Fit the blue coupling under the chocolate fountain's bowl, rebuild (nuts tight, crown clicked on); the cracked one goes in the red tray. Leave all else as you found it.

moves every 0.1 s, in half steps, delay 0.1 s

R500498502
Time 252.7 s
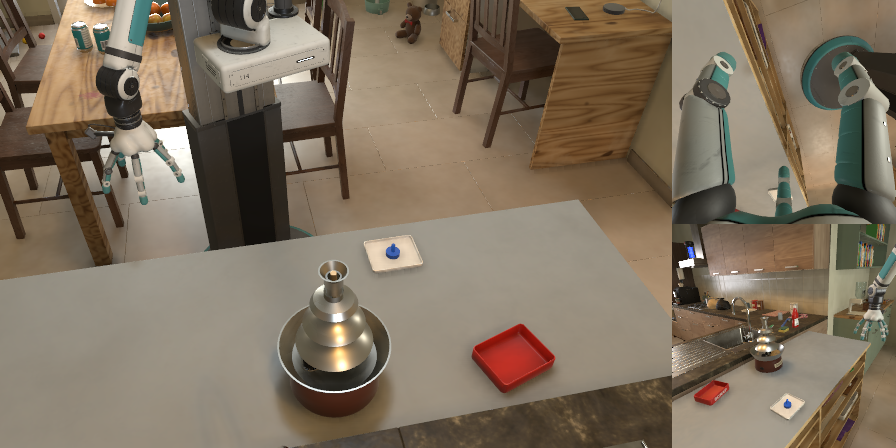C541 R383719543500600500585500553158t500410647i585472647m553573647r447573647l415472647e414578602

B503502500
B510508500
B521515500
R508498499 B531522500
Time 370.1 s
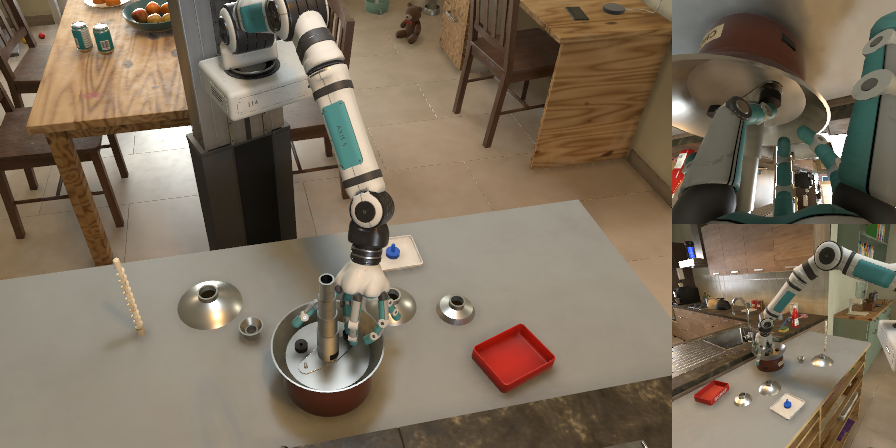C541 R510736440489587451542460419035t500475646i612463630m515520646r485521646l387464629e482615538

R475506514
R466504497t500491503
R473500482t500490504
R492502471t500490504
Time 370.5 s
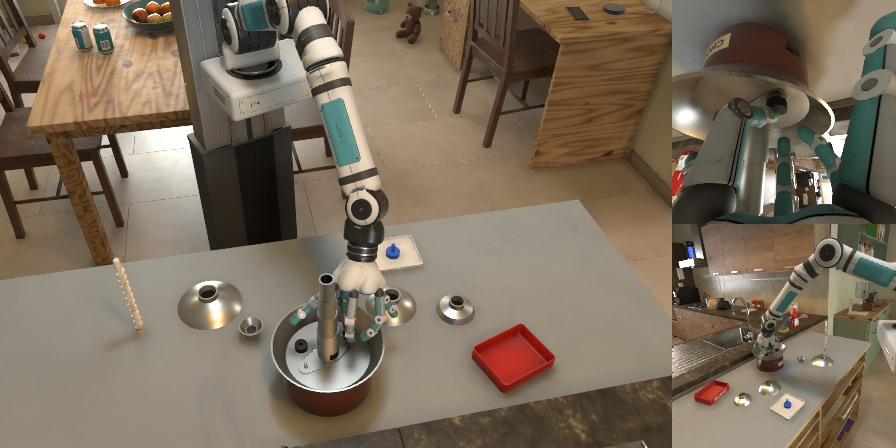C541 R508737442490586451542459419033t500477645i612463630m515520646r485521646l387464629e481612539

R510504475
R523508484
R526512500
R521514520t500498502
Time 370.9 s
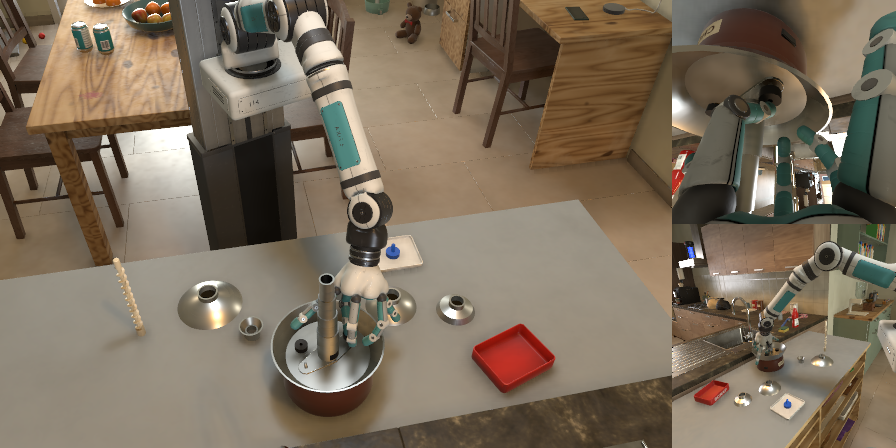C541 R509736438489587452542460418037t500471647i612463630m515520646r485521646l387464629e481615537

R506514527
R486510527t500495503
R471506514
R464502497t500490504
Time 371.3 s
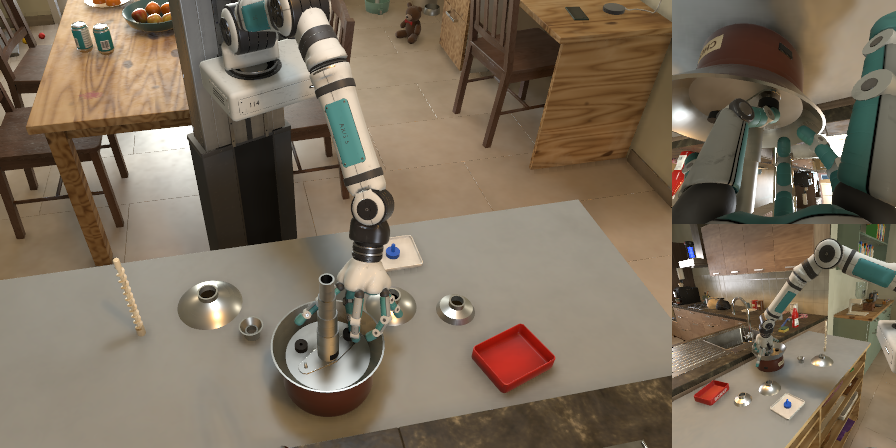C541 R510737442490586451542459419032t500479645i612463630m515520646r485521646l387464629e482613539

R471498482t500489504
R486492475t500489504
R496490480
hold
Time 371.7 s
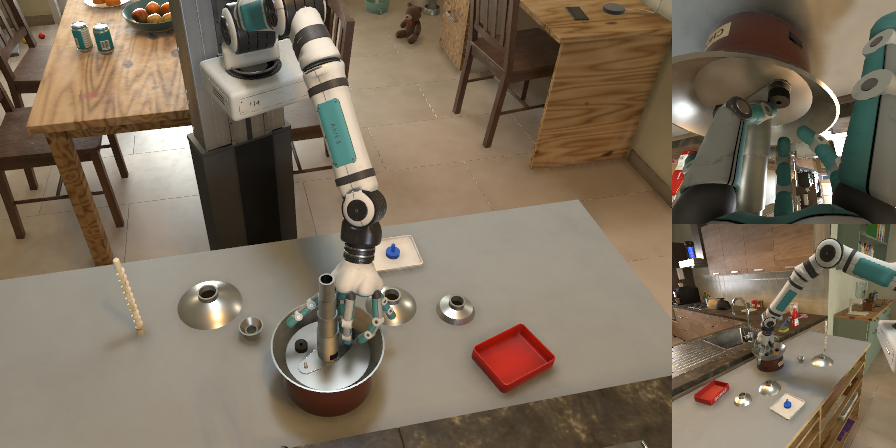C541 R507735439490587451542459419037t500470648i612463630m515520646r485521646l387464629e480613538

Rt500498500
Rt500500499
Rt500501499
R496502502t500502499
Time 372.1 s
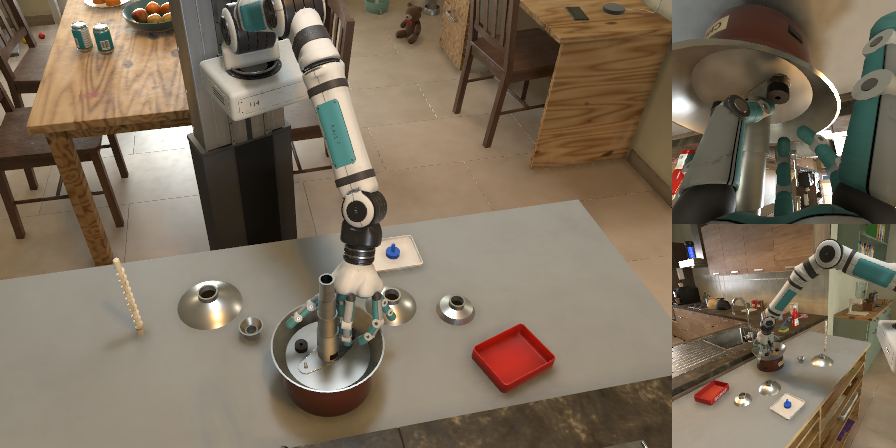C541 R506735438490587451542459419039t500468648i612463630m515520646r485521646l387464629e479613538

R497504510t500503499
R500506506t500503499
R503510492500502500500t500502500
R511510485
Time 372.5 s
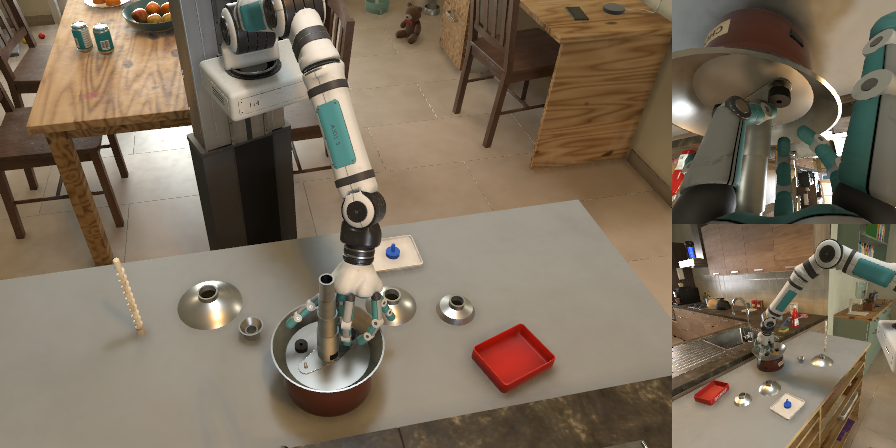C541 R506736439490587451542459419036t500473646i612463630m515520646r485521646l387464629e480613538

R523508492t500500501
R526508506
R518508522t500498502
R500504530498500500500t500496502
